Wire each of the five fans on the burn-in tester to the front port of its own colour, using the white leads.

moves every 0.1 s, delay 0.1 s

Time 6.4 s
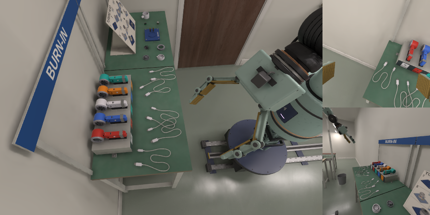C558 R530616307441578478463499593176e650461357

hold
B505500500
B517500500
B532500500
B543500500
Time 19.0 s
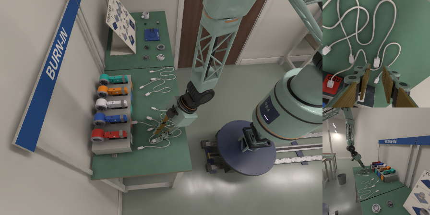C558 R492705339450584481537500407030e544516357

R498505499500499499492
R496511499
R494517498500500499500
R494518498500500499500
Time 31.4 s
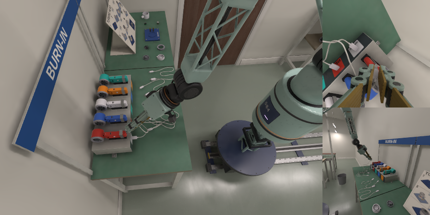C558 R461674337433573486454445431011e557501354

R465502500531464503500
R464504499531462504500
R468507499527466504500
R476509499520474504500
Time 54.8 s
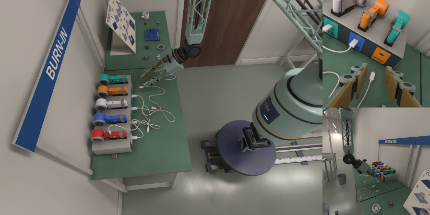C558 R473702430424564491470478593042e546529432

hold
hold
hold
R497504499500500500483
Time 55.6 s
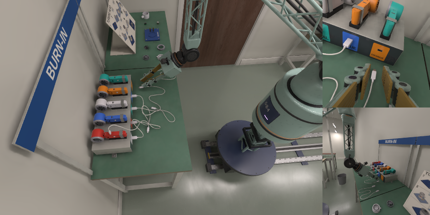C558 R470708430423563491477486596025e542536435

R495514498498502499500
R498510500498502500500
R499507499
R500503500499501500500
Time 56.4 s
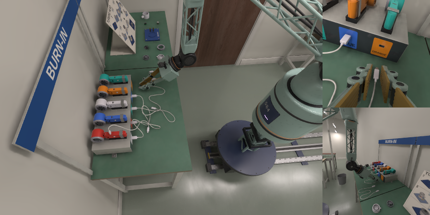C558 R468714429423563492481489598015e538543434

hold
hold
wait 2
R500494501502498500500
R499485502506495500500
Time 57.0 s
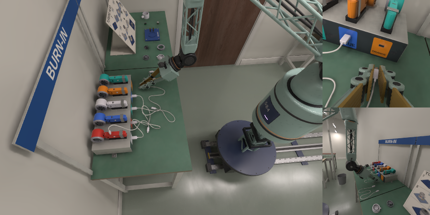C558 R468714429423563491481490598011e538543434

R499470506514489500500
R498458510522481500500
R497448516530474500500
R496444520535469501500
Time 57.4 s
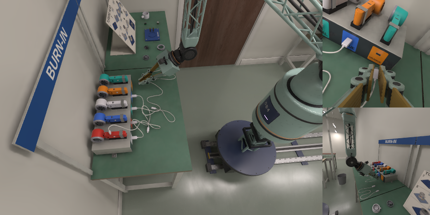C558 R467703432423564492466471589011e545532433

R493445525536467501500
R490447530536466501500
R487450533536466501500
R485452534536466502500
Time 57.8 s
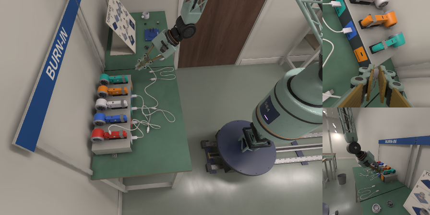C558 R464679442427568490434435537011e561511432

R482459527535466502500
R477467515535465503500
R470483493535465503500
R463498473534465503500
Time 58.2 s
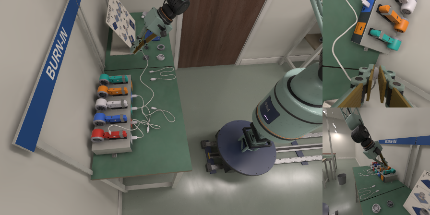C558 R457662453431572489436433464011e570501432

R459509460534464503500
R461514457533464503500
R469521458530465503500
R477527462527467503500
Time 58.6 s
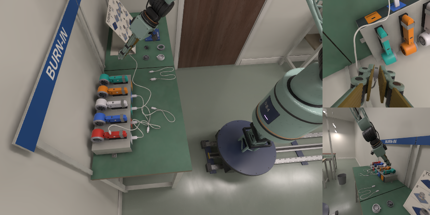C558 R441664440436576489473465410011e561505421

R486530470521473503500
R492530477515479502500
R498524486509488501500
R500515495
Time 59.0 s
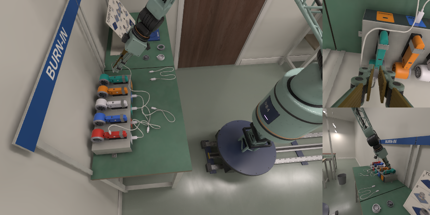C558 R434675427438578489514497401011e551513415

R502506499500499500500
hold
hold
hold
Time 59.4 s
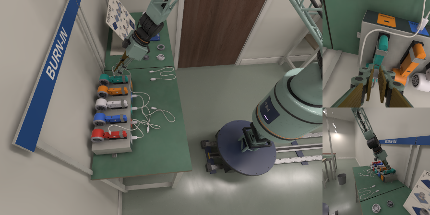C558 R434679426438578488518500402011e549516415

R499501499502502500500
R499503498503503500500
R500506498
R500508499
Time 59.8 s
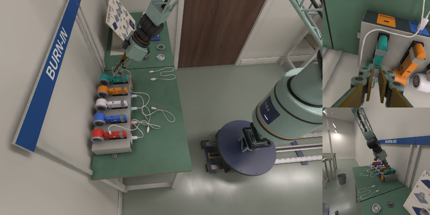C558 R433680426438578491516502401011e549516413

R500508500500501500500
R500508500
R501509500
R501510500
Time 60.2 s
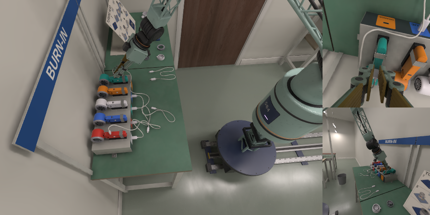C558 R434682425437577493515503401011e547517413

R501508500
hold
hold
R500503500
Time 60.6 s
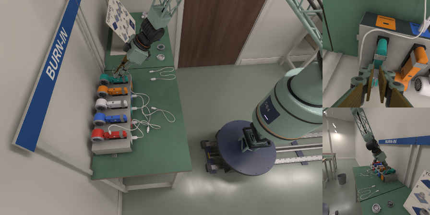C558 R433683426437577492515502401011e547518413

R499500500
R499499500
R499499500501500500513
hold
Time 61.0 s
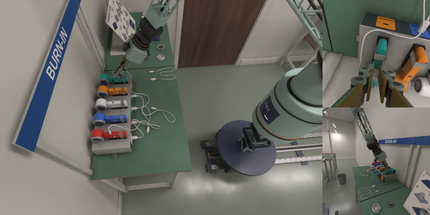C558 R433683426438578493515502401011e547517413

hold
R500499500
hold
hold
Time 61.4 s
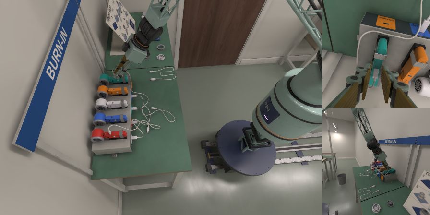C558 R433682425438578493515503401025e547517413

hold
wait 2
R505494500
R510487501
R519477502
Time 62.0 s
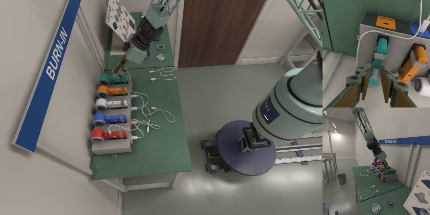C558 R434682425438578493515503401025e548516412

R527474503500500500505
R537475505500499499500
R546484507499499498500
R550499512499499497500
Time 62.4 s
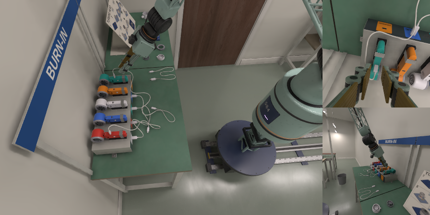C558 R445671427438578493515503401030e558506413

R552512517499499496500
R548526521499499495500
R545536523499499495500
R541542523499499495500
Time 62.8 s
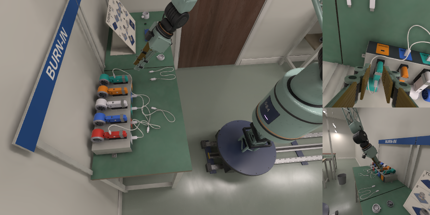C558 R466674434441580492516502401030e565501420

R539544523500499495500
R535546520500499496500
R529547517500500496500
R520539512500500497500
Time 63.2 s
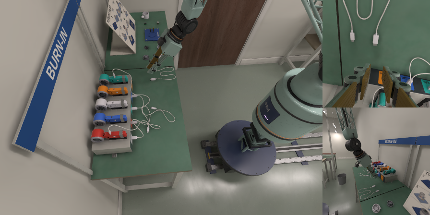C558 R482692443445583491517501401030e562510433

R512526507501500497500
R506512504
R502504501
hold
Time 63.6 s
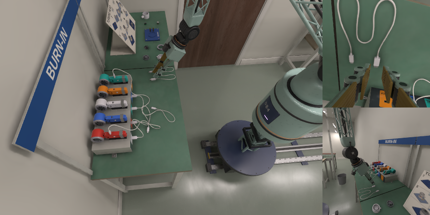C558 R488705447447584491517500402030e558519440

hold
R498503499
R497508499500500499500
R495514499
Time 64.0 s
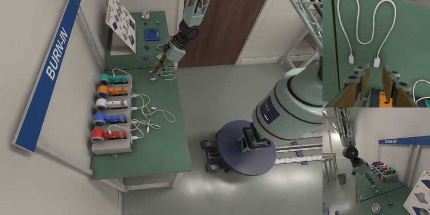C558 R488705447448585491517500401030e558519440

R494517500500500499500
R496515500
R499512500
R500508500
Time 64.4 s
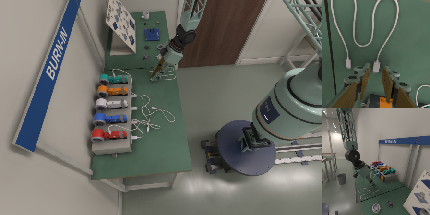C558 R486712447449586491517500402030e554525441

R500505500
R500502500
hold
hold
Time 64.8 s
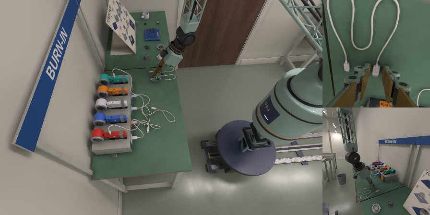C558 R486714447449585491517500402030e552527441

R500501500500500500490
R499501500500500500490
R499501500500500500490
R500500500500500500480
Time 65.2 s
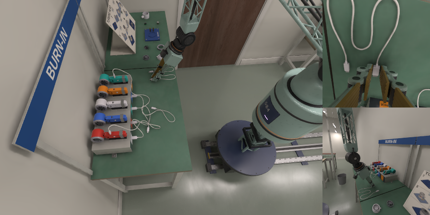C558 R486714447449585491517500402019e552527441

hold
hold
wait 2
R500495500
R498488499
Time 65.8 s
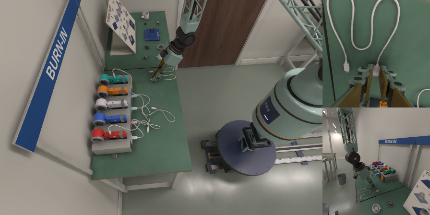C558 R486714447449585491517500402015e552527441

R492480494500501500500
R485477487500502500500
R476482478500503500500
R468488472501504500500
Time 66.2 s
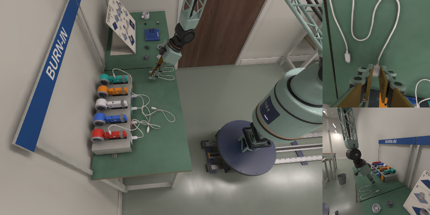C558 R483707444448585491516500401015e554521437

R465495470501504500500
R465497470500504501500
R468499476500503502500
R474500483500502502500
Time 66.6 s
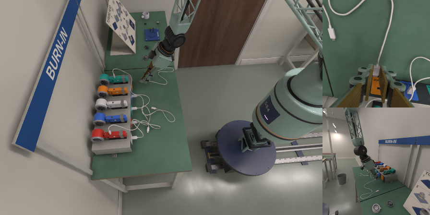C558 R469704432449586495510500400015e549520422

R483500491
R490500497
hold
hold
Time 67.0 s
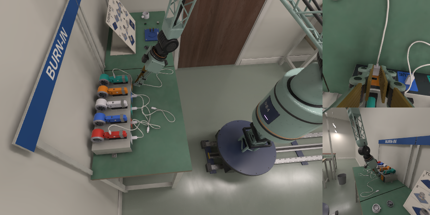C558 R460704427448585496508501400015e545522417

hold
R500500500
hold
R499500500500500499500
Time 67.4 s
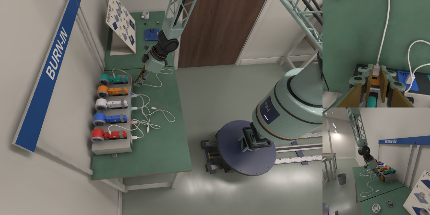C558 R460704427447585496508500400015e545522417

R497499501
R495499500500500499500
R493500499
R490500499
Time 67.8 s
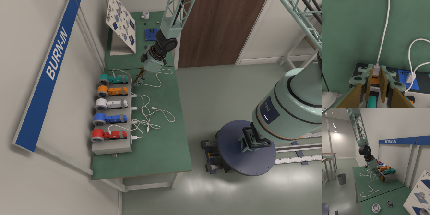C558 R459704427448586496508500400015e545522417

R489499499
R489499499
R488499499
R491499499
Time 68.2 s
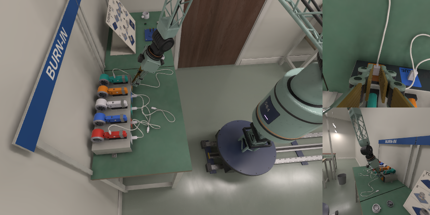C558 R456704427450586496508500400015e544523416

hold
hold
R496500500
R500501500
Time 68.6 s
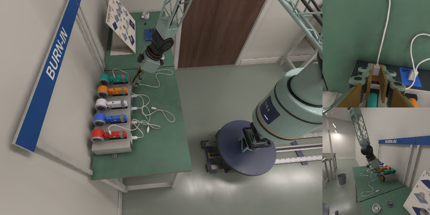C558 R456704427450587496508500400015e544523415

R501501500
R501500500499500500515
hold
hold
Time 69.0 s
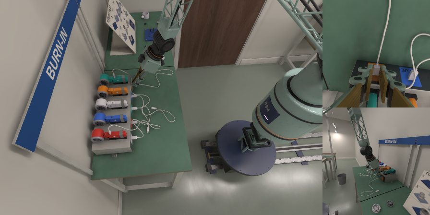C558 R456704427448585496508500400015e544523416

hold
hold
hold
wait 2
R504494500
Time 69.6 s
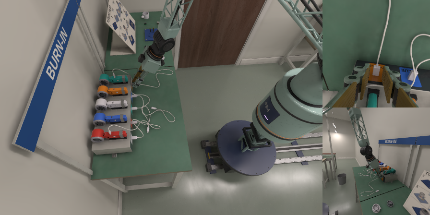C558 R456704427448585496508500400030e544523416

R508487502498503500512
R512476506492513501500
R515470510485523502500
R516473514479531502500
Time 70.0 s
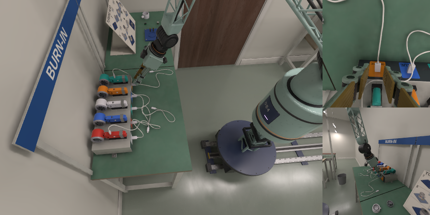C558 R460697429447584496495492400041e548518416

R515479517474536503500
R516488521472538503500
R519494525471538503500
R521499528470538503500
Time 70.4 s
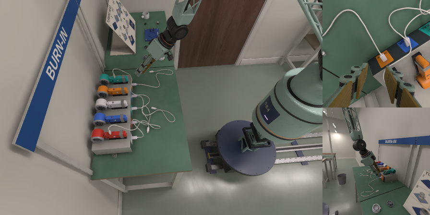C558 R467688437440580496447457427042e556511422

R521501528469537503500
R521500527469535503500
R520501526469534503500
R519501526469533503500
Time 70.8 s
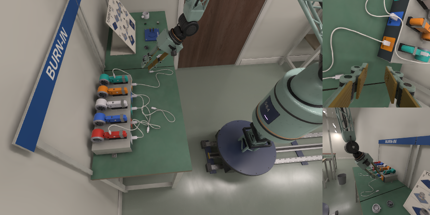C558 R476688448434575495426434489042e561512435

R519505525468533503500
R517512523467533502500
R515519519465533502500
R513525516464533503500
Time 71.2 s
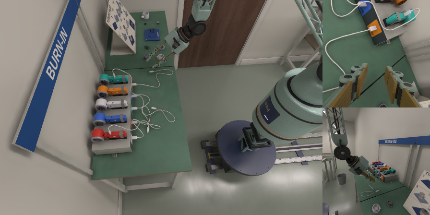C558 R484692458428569494440443555042e565516448

R511529515464532503500
R508525512471525503500
R506517508479517502500
R503508503489509501500
